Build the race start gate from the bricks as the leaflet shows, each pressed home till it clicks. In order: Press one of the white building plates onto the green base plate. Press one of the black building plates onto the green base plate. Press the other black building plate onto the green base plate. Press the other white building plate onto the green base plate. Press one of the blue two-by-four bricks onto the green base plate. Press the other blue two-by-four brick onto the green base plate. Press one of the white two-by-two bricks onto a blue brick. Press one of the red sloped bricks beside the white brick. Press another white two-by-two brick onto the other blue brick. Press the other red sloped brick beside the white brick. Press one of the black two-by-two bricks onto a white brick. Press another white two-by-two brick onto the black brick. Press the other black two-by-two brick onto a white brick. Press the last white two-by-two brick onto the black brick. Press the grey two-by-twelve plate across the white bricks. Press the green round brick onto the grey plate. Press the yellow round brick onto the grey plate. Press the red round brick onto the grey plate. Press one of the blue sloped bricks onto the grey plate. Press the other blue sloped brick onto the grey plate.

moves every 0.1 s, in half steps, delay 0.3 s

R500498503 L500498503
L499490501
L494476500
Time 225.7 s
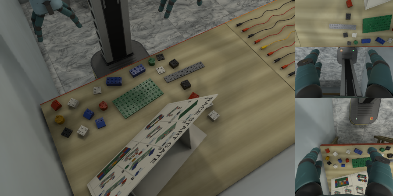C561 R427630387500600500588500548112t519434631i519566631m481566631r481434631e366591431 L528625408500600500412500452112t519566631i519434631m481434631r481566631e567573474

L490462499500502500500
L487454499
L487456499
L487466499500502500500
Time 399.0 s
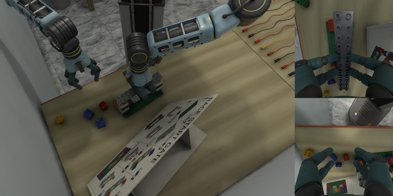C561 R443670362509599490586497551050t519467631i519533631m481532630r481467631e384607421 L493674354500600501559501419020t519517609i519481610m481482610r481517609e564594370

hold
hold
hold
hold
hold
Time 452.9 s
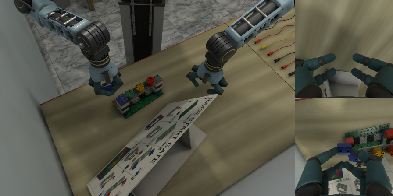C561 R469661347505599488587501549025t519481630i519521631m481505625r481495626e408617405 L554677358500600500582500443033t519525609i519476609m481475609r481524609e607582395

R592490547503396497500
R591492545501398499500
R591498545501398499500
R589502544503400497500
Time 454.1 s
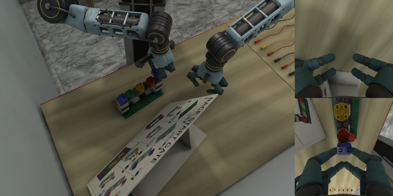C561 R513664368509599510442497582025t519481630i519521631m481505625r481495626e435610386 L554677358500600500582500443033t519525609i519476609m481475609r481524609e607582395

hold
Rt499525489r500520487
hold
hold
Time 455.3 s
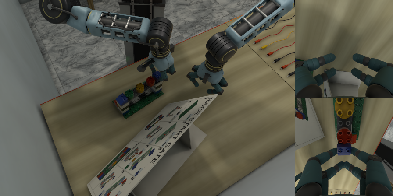C561 R513668368509599510440497580025t518481630i519521631m481505625r481495626e436611387 L554677358500600500582500443033t519525609i519476609m481475609r481524609e607582395

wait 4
R497500500499502501500
R497500500497504503500
hold
hold
R499498501t501524490m500480487
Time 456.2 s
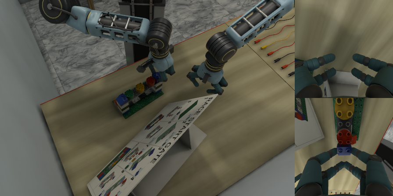C561 R513669368509599510440498580025t518481630i519521631m481505625r481495626e435611387 L554677358500600500582500443033t519525609i519476609m481475609r481524609e607582395

hold
hold
hold
hold
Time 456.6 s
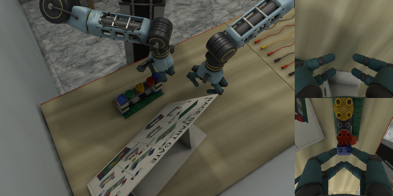C561 R513669368508599508441498581025t518480630i519521631m481505625r481495626e436611387 L554677358500600500582500443033t519525609i519476609m481475609r481524609e607582395

R496504502
R494510500
R496516502
R497518503
R497520503
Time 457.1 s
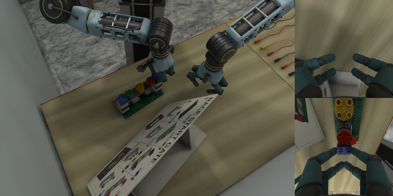C561 R513669368508599508441498581025t519480630i519521631m481505625r481495626e436611387 L554677358500600500582500443033t519525609i519476609m481475609r481524609e607582395

R499520501
R499518501
Rt499526488i500462479
hold
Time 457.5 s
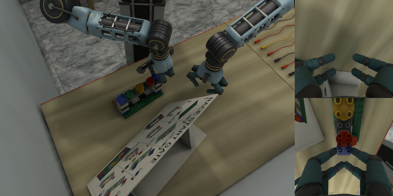C561 R512671368508599508441498581025t519480630i519521630m481505625r481495626e436611388 L554677359500600500582500443033t519525609i519476609m481475609r481524609e607582395

hold
R497518503i500460478m500479486r500521486
hold
hold
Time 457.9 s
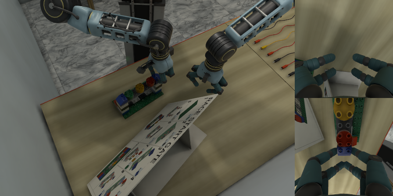C561 R512671368507599508441498581024t519481629i519522630m481505625r481495626e436611388 L554677359500600500582500443033t519525609i519476609m481475609r481524609e607582395

R497512503t500514496i500478492m500488494r500511494
R497508503t500501500i500501500m500501500r500499500
R497504503503500497500t500498500i500502500m500502500r500498500
R496498504t500496500i500503500m500504500r500496500
Rt500489500i500510500m500516502r500484502
Rt500474501i500524500m500530505r500469505
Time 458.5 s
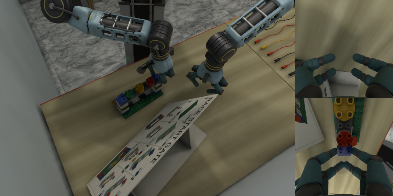C561 R512671367507599508441498581026t518481630i519523630m481506626r481494626e436611387 L554677358500600500582500443033t519525609i519476609m481475609r481524609e607582395

R497496503t500475501i500523500m500534504r500465504
R499494501t500484500i500515500m500526502r500473502
R499476501t500495500m500516500
R490454505m500508500r500493500e490496496
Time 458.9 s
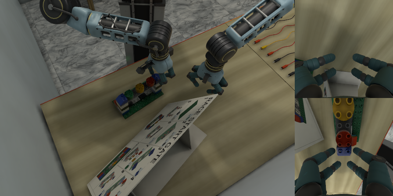C561 R512671368508599509441497581050t518468630i519533631m481520629r481480629e436611388 L554677358500600500582500443033t519525609i519476609m481475609r481524609e607582395

R457434518r500496500e456498498
R420424533r500498500e421500505
R395426543
R387436547
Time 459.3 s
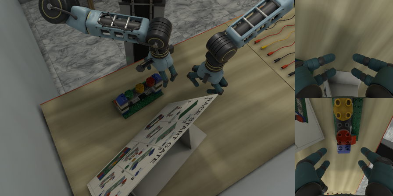C561 R512667368508599509442498581080t518452631i519548631m481546631r481454631e435611387 L554677358500600500582500443033t519525609i519476609m481475609r481524609e607582395

R396450545
R413462538
R437474529
R455482521
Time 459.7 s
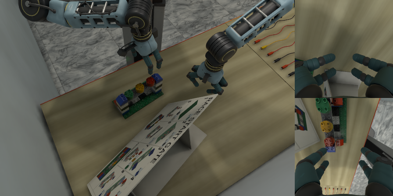C561 R496654374509599508442499581080t518452631i519548631m481548631r481452631e418610389 L554677358500600500582500443033t519525609i519476609m481475609r481524609e607582395

R474490512
hold
hold
hold
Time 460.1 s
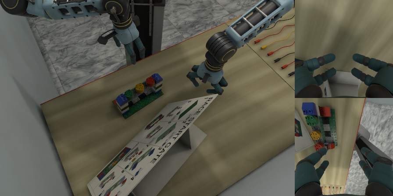C561 R484649380509599508442498581080t518452631i519548631m481548631r481452631e406608393 L554677358500600500582500443033t519525609i519476609m481475609r481524609e607582395

hold
R499500504
hold
hold
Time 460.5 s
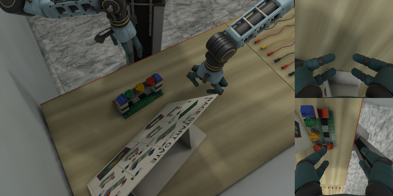C561 R482648380508599509441498581080t518452631i519548631m481548631r481452631e405608393 L554677358500600500582500443033t519525609i519476609m481475609r481524609e607582395

hold
R499500501
hold
hold
hold
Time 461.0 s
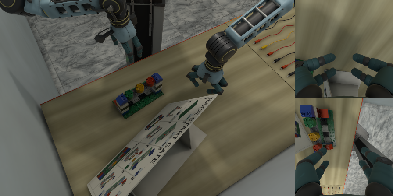C561 R482648380508599509441497581080t518452631i519548631m481548631r481452631e405608393 L554677358500600500582500443033t519525609i519476609m481475609r481524609e607582395

hold
hold
hold
hold
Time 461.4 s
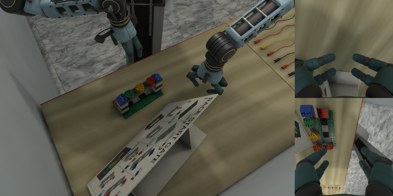C561 R482648380508599509441497581080t518452631i519548631m481548631r481452631e405608393 L554677358500600500582500443033t519525609i519476609m481475609r481524609e607582395

hold
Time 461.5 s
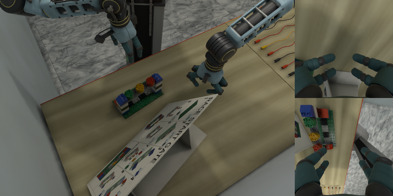C561 R482648380508599509441497581080t518452631i519548631m481548631r481452631e405608393 L554677358500600500582500443033t519525609i519476609m481475609r481524609e607582395

hold
hold
hold
hold
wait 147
done
